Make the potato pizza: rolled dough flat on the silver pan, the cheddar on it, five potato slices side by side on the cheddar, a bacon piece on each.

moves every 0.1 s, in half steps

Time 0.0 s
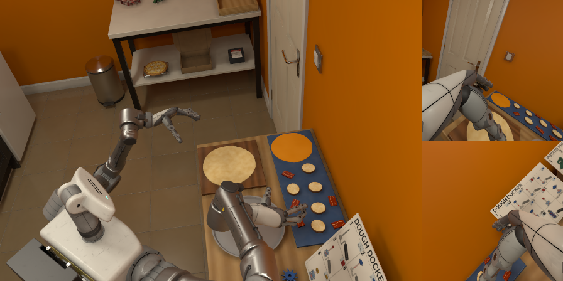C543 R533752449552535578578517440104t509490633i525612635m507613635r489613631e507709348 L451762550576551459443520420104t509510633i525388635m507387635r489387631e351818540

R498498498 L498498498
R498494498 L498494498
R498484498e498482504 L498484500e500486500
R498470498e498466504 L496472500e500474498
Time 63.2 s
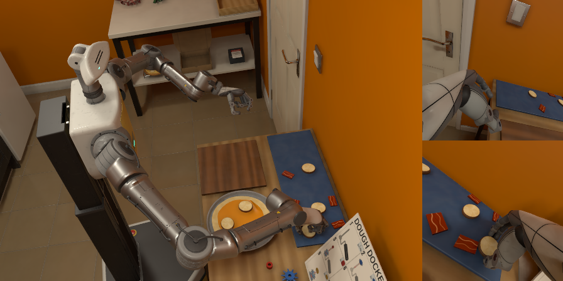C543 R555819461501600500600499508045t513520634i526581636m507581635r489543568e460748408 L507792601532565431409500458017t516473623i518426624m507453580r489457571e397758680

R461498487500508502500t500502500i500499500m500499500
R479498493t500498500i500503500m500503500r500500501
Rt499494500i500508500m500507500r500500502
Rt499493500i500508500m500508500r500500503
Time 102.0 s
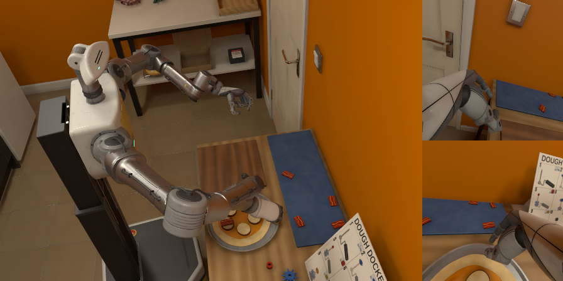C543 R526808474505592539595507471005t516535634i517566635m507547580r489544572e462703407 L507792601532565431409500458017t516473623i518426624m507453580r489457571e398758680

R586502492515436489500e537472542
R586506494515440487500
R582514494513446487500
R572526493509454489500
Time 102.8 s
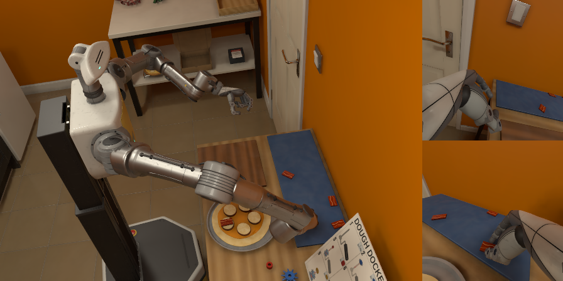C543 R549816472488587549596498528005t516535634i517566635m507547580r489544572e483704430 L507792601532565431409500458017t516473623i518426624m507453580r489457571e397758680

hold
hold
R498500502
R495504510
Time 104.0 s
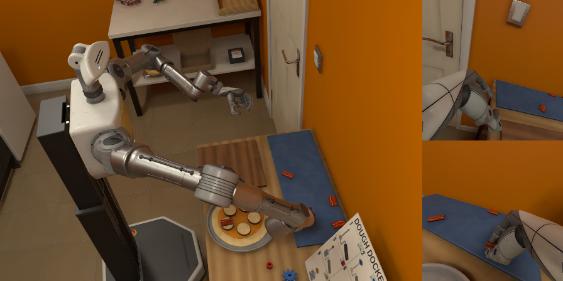C543 R549819476494587549598497517005t516535634i517566635m507547580r489544572e482706429 L507792601532565431409500458017t516473623i518426624m507453580r489457571e398758680

R493502515500538498500
R489504517500538500500
R491504511502532500500
R492502505500528500500i500501500e445592436 Le504500500
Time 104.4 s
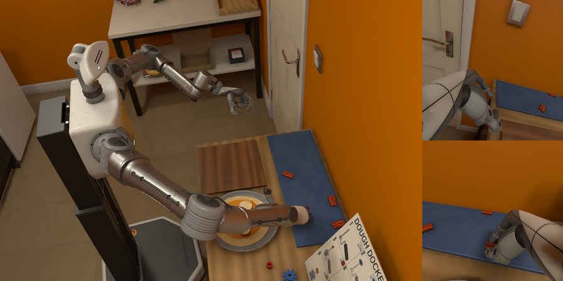C543 R548819479506587549600498493004t516536634i517566636m507547580r489544572e472718414 L507792601532565431409500458017t516473623i518426624m507453580r489457571e397758680

R494502504500528500500e463574464
R497502508500528498500
R495502514500538498500
R493502519500550498500i500500499
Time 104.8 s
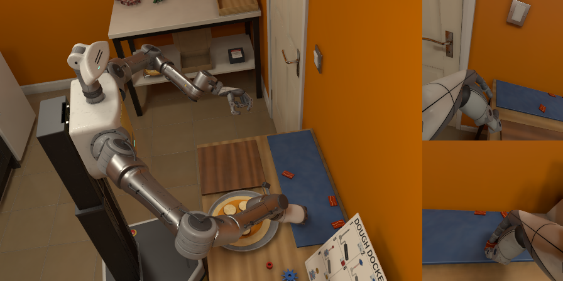C543 R547819481517587547595498470005t516536634i517566636m507547581r489544572e465730408 L507792601532565431409500458017t516473623i518426624m507453580r489457571e398758680

R492502523502558498500
R494500525500560498500t500499501
R494500526500560498500i499500500
R492500527500560498500t500501500m500500499r500500499
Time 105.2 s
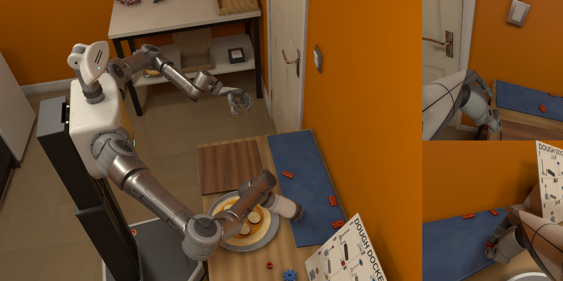C543 R547819485535586536575498434005t516536635i517567635m507547581r489544572e468742412 L507792601532565431409500458017t516473623i518426624m507453580r489457571e398758680

R492500525500558498500i500499500r500500498
R492500527498558500500m500500498
R492500527498560500500t500501500e548538581
R490500527500560500500e552520589
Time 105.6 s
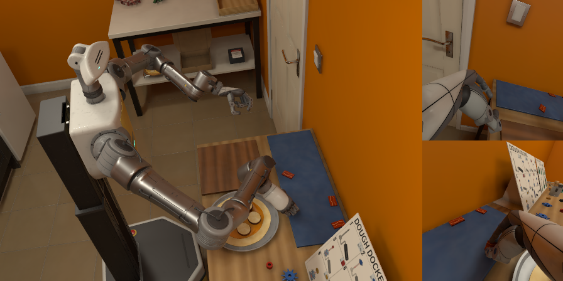C543 R546819489546586520542498409004t516537634i517566635m507547579r489544570e475751425 L507792601532565431409500458017t516473623i518426624m507453580r489457571e398758680

R486500529498556500500e555502592
R480500533498552500500e553494595
R471500538498540500500e542492581
R463500539500526500500e531492564
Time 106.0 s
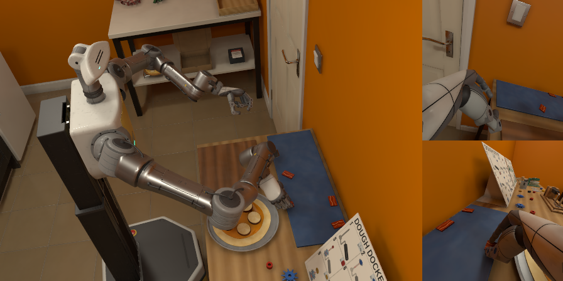C543 R541819495550586504512497401003t516537634i517566635m507547579r489544570e485750441 L507792601532564431409500458017t516473623i518426624m507453580r489457571e398758680

R470500526e517494539
hold
Rt500498500i500501500m500500501
R500498500t499494500i500504500r500500501e507492510
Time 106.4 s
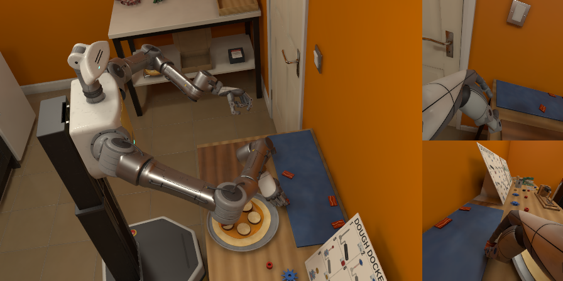C543 R539819497550586502509498400004t516536634i517567635m507547579r489544570e487749446 L507792601532564431409500458017t516473623i518426624m507453580r489457571e398758680

R500498500t499492500i500507500m500500501e507490510
Rt499492500i499507500r500500501
hold
Rt499496500
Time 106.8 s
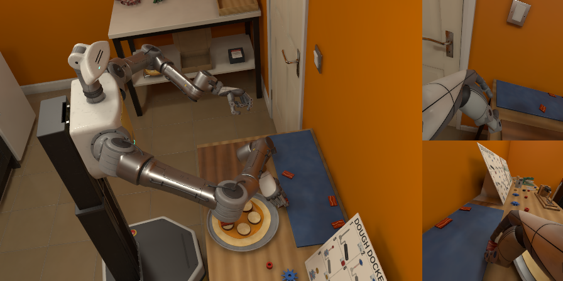C543 R539818498550586502509498400015t515529634i516574635m507547580r489543571e488747446 L507792601532564431409500458017t516473623i518426624m507453580r489457571e398758680

hold
hold
R498500498
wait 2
R496500498499500510500t500498500e507488508
R494498496499500520500t500497500e513472513
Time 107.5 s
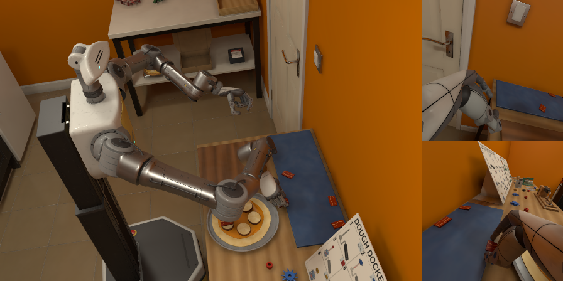C543 R538819497546589502509498400017t515527634i516574635m507547580r489543571e488746446 L507792601532564431409500458017t516473623i518426624m507453580r489457571e398758680

R494498496500500530500e515462515
R494496496498502534500t500499500e513466515
R494496496498502534500t500501500
R494500496500500528500
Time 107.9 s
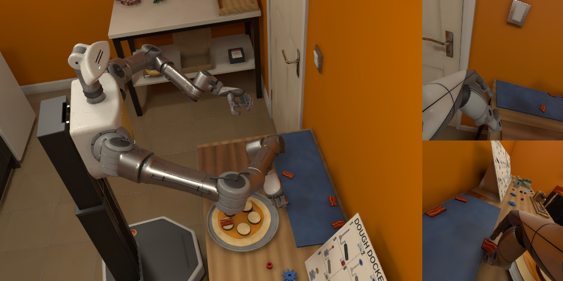C543 R536819497525597501509499400018t515526634i516574635m507547580r489543571e490740449 L507792601532564431409500458017t516473623i518426624m507453580r489457571e398758680

R496508496501500520500
R498514496499500512500t500501500
R498512498498500506500
hold
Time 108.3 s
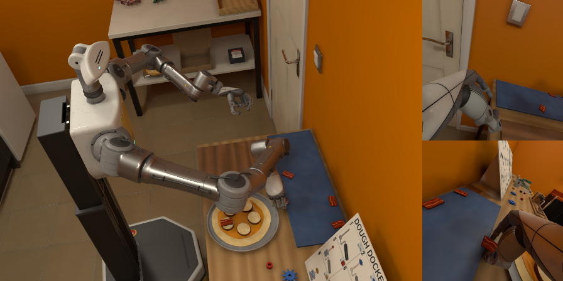C543 R536821497517598501509500400017t515527634i516574635m507547580r489543571e491741450 L507792601532565431409500458017t516473623i518426624m507453580r489457571e398758680

hold
Rt500501500i500499500
Rt501504500i500496500
Rt500501500i500499500
Rt500501500i500499500m500500499r500500499
